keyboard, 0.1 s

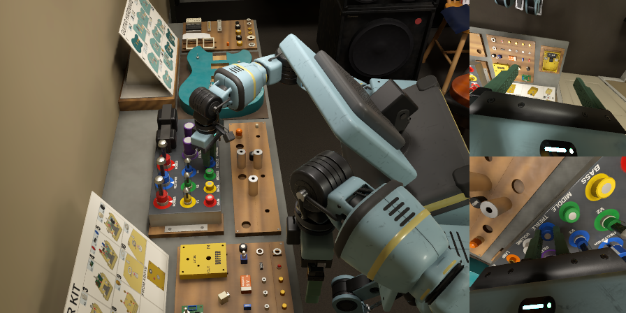R -97 1009 1103, -1 100 0, -47 0 -88, 22. L 115 720 510, 0 100 0, -5 0 -100, 110. Base. Camera 1081, -1 67 74, 100 2 0

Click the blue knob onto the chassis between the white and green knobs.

R> x10
